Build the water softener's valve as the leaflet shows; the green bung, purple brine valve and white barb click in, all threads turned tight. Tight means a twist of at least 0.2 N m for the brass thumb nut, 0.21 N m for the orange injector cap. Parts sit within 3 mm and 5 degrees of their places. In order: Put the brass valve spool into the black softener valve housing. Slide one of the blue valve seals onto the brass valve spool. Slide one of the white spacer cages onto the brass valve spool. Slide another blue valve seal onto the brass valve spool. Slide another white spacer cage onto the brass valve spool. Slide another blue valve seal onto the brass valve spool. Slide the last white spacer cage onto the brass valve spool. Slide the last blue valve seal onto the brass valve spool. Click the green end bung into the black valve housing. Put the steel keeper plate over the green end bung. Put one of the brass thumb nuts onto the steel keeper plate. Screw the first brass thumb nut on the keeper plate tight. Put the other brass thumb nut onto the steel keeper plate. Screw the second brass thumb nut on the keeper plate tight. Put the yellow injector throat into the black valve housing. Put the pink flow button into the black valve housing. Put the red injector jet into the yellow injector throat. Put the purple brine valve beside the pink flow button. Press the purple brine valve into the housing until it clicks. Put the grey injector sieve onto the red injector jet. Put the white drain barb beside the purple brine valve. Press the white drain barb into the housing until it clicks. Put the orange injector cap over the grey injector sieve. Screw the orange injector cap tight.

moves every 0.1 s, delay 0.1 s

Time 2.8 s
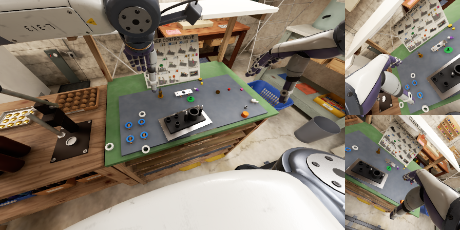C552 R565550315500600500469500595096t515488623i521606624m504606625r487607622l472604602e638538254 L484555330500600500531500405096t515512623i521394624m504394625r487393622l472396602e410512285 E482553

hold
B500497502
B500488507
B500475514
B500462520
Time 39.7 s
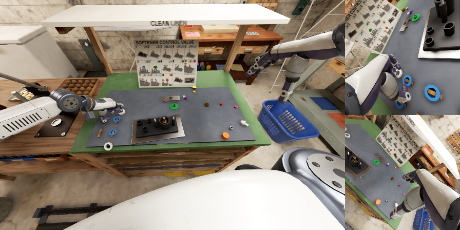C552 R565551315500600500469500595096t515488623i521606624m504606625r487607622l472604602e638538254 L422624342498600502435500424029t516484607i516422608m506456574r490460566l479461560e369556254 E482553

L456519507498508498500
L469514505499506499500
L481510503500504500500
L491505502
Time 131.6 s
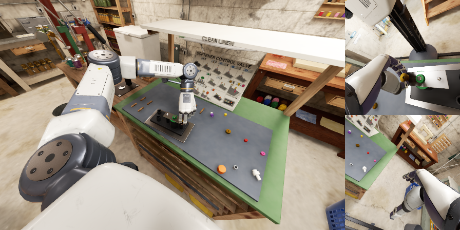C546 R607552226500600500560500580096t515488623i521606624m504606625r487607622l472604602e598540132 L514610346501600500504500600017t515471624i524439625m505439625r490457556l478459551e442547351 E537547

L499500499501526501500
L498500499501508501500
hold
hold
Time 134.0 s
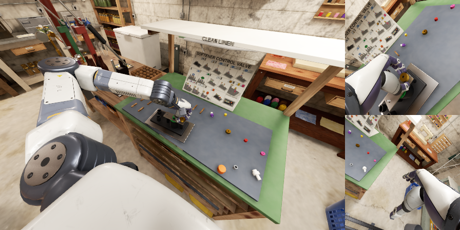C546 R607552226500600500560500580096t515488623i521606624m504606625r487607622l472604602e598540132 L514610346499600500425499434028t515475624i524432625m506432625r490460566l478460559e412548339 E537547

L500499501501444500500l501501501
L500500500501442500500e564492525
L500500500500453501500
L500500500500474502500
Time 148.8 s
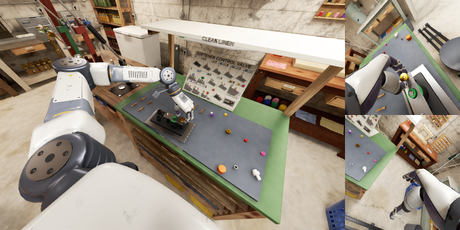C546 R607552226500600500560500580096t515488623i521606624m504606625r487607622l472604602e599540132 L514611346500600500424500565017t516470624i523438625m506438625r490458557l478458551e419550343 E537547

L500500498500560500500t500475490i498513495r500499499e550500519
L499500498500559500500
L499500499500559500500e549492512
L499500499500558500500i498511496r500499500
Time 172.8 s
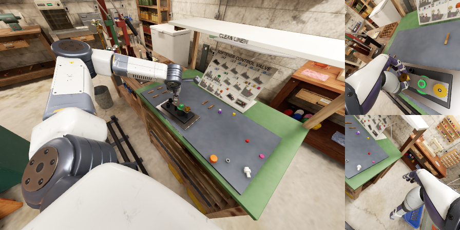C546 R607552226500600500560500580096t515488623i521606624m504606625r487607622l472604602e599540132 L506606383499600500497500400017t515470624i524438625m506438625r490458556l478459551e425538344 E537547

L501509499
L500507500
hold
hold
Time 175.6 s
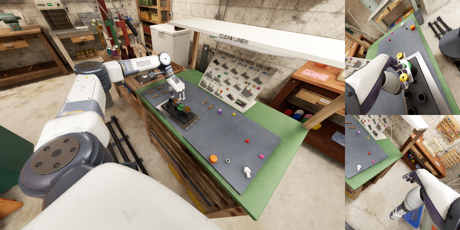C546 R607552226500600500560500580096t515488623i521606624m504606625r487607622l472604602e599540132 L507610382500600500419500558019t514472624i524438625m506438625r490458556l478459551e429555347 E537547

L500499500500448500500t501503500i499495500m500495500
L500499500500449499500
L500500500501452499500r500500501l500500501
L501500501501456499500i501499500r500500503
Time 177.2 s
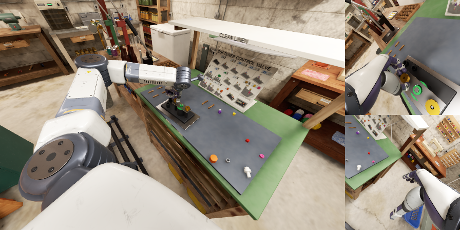C546 R607551226500600500560500580096t515488623i521606624m504606625r487607622l472604602e599540132 L506609383501600501536500407028t515475624i524432625m506431625r490460566l479461559e433549349 E537547

L499501499499467502500e530502507
Re499499500
L499500500499497501500e505497501
Re501502501 Le501498499
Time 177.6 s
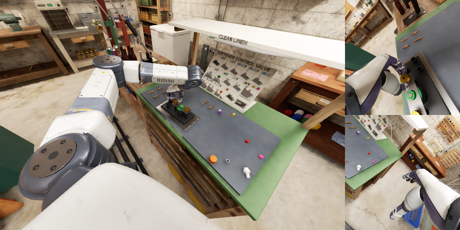C546 R607553226500600500560500580096t515488623i521606624m504606625r487607622l472604602e598540132 L506610383500600501575501434028t515475624i524432625m506431625r490460566l479461559e444551352 E537547

hold
hold
hold
hold
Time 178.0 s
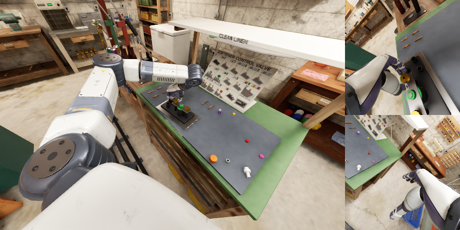C546 R607552226500600500560500580096t515488623i521606624m504606625r487607622l472604602e598540132 L506609383500600500575500434028t515475624i524432625m506431625r490460566l479461559e445550352 E537547

L500501500500501500500t500495500i500504500m500504500
hold
L500500500500501500500t500501500i500504500m500504500
L499500500500501500500i500504500m500504500
L499500500500502500500i500504500m500504500
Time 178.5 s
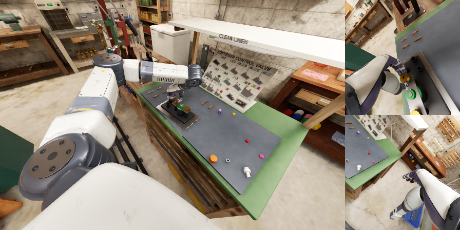C546 R607552226500600500560500580096t515488623i521606624m504606625r487607622l472604602e598540132 L506610383500600500575500434023t515473625i524435625m506435625r490460566l479461559e445550352 E537547

L500500500500506500500t501493499i500501500m500501500
L500500500500525500500t502481496i499505498m500505498r500500498l500500498
L501500500500546500500t502474492i498510496m499508496r500500497
L500500501500558499500t502475492i498512496m499510495l501500497e450497485
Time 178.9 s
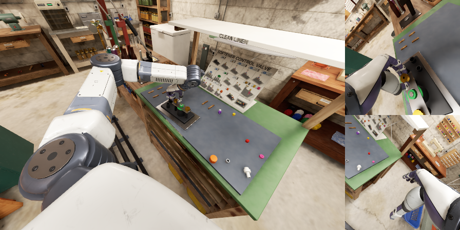C546 R607552226500600500560500580096t515488623i521606624m504606625r487607622l472604602e598540132 L506610383500600500565500424020t515473624i524438625m506438625r490460566l479461559e442550351 E537547

L500500501500562499500t502474490i498513495m499511494r500500497
L500500501500563499500m500511495r500500497l501499498
L500500500500562500500l500500498
L500500500500556499500r500500497l500500498
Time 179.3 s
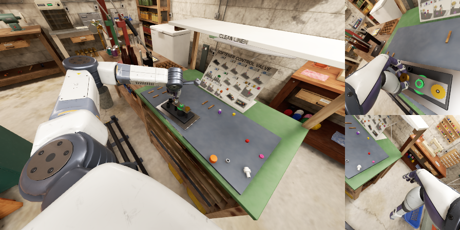C546 R607552226500600500560500580096t515488623i521606624m504606625r487607622l472604602e598540132 L507610383500600499501499400017t515471624i524438625m505439624r490460562l479461556e422550345 E537547

L500500500500551499500e475501484
L500500500500546498500r500499497l500499498
L500500500500544499500
L501500500500542499500
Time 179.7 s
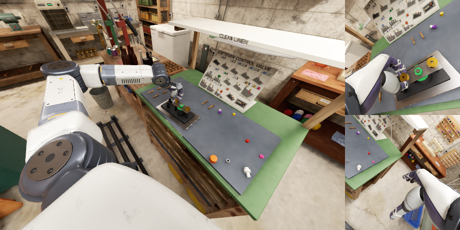C546 R607552226500600500560500580096t515488623i521606624m504606625r487607622l472604602e598540132 L507610383499600500427499431017t515470624i524438625m506438624r490460559l479460553e412551338 E537547

L501500500500542499500t502476491r499499498l500499498
L501500500500543499500
L501500500500544500500e517509511
L500500500500548500500r500498499
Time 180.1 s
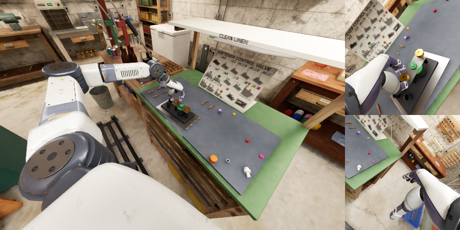C546 R607552226500600500560500580096t515488623i521606624m504606625r487607622l472604602e598540132 L507610383500600500402500482017t515470624i524438625m506438624r490458556l478459551e413552339 E537547

L500500499500555500500
L501499499499548499500
L501499499499528499500
hold
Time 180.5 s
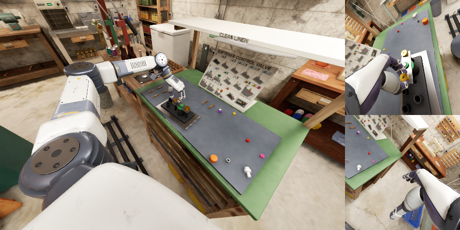C546 R607551226500600500560500580096t515488623i521606624m504606625r487607622l472604602e599540132 L507609383500600500409500541017t515470624i524438625m506438624r490457556l478459551e425555346 E537547

hold
hold
L501500499501495501500t501481494i498509497m500508497
L501499499501487501500t500493498i499503499m500503499
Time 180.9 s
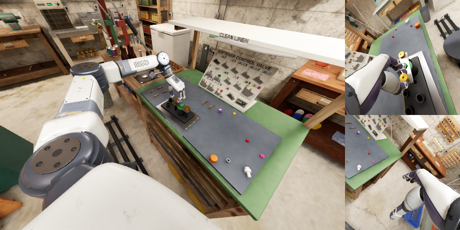C546 R607551226500600500560500580096t515488623i521606624m504606625r487607622l472604602e599540132 L507609382500600499416501554017t515471624i524438625m506438624r490457556l478459551e427555346 E537547

L500500500500470500500t500501500i500499500m500499500
L500500500500455500500t501503500i500496500m500497500
L500500500500449500500m500496500
L500499500501452500500t501502500
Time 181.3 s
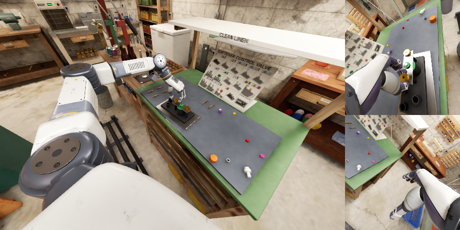C546 R607551226500600500560500580096t515488623i521606624m504606625r487607622l472604602e599540132 L507609383499600499402499521022t514473624i524437625m506437624r490457556l478459551e419555343 E537547

L500500501501455500500
L500500501501457500500i500499500m500499500r500502502l500501501
L500500500500457500500i500498500m500499500r500501504l500501503
L500500500500457500500i500498501m500498501r500502507l501502507
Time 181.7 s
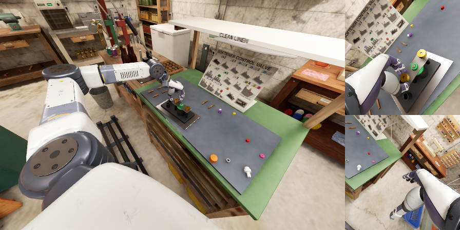C546 R607551226500600500560500580096t515488623i521606624m504606625r487607622l472604602e599540133 L507609383499600500409499459026t514475624i524434625m506434624r490457556l478459551e411553338 E537547

L500500501501454500500
L500500501501451500500r500500504l500500503
L500499501501446500500r500500502l500500502
L500500501500442500500r500500502l500500502e539498520
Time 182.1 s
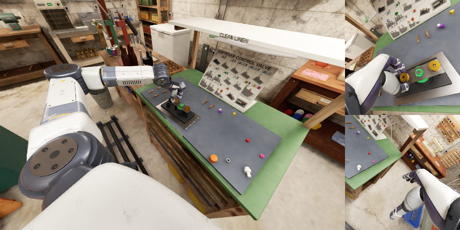C546 R607551226500600500560500580096t515488623i521606624m504606625r487607622l472604602e599540133 L507609383500600500449499414028t514475624i524432626m506432625r490459563l479461557e414553340 E537547

L500500500500439501500
L500500500500439501500
L500501500500439501500r500501501
L500501500500440501500e553497516
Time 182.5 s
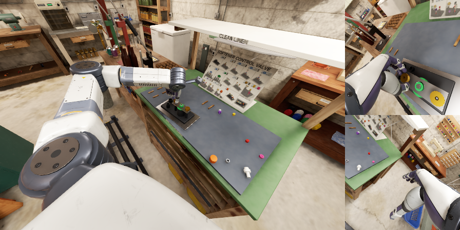C546 R607552226500600500560500580096t515488623i521606624m504606625r487607622l472604602e599540132 L506610383501600500525500403028t514475624i524432626m506432625r490459565l478461559e429554348 E537547

L500501499499457502500
L500499499499479502500
hold
hold
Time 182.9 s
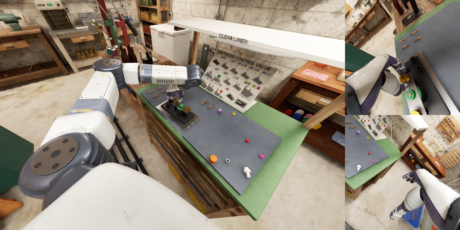C546 R607552226500600500560500580096t515488623i521606624m504606625r487607622l472604602e598540132 L506610383500600500575500434028t514475624i524432626m506432625r490460566l478461559e444554352 E537547

hold
L500500500t501496501i500506500m500505500e500495501
Le500492499
L500500500500501500500t500495500i500506500m500505500
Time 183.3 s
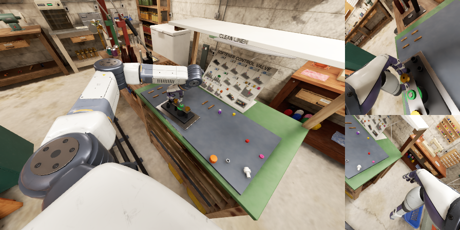C546 R607552226500600500560500580096t515488623i521606624m504606625r487607622l472604602e598540132 L506610383500600500575500434027t515475624i524433626m506433626r490460566l478461559e444554352 E537547

Lt501496499i500502499m500501499e501493500
L499500500500502500500t501486496i499506498m500505498r500500499l500500499
L499500500500506500500t502477492i498511496m500509496r500500497l501500497
L499500501500525500500t503472489i498514495m499511495
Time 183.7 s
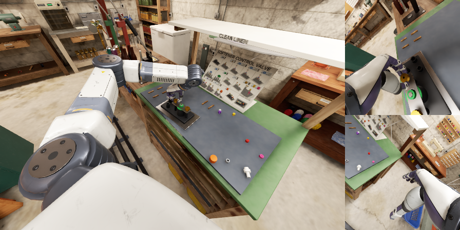C546 R607552226500600500560500580096t515488623i521606624m504606625r487607622l472604602e598540132 L506610383500600500574500433020t515472625i524438625m506437625r490460566l478461559e444551352 E537547

L500500501500546500500t503473490r500500497
L499500501500559499500t503473490i498515495m500511495r500500497l501500498
L499500501500562499500l501500498
L500500501500563499500r500500497l500500498
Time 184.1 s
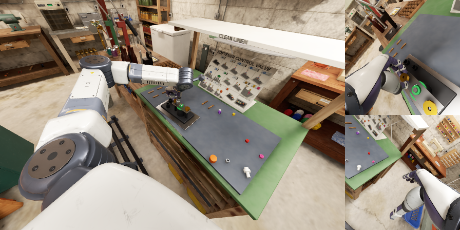C546 R607552226500600500560500580096t515488623i521606624m504606625r487607622l472604602e598540132 L507610383500600499532499405017t515470624i524438625m505439624r490460562l479461556e432551349 E537547

L501500501500562500500r500500497l500500498
L501500500500556499500
L501500500501551499500r500499498l500499498e476500484
L500500500500547498500
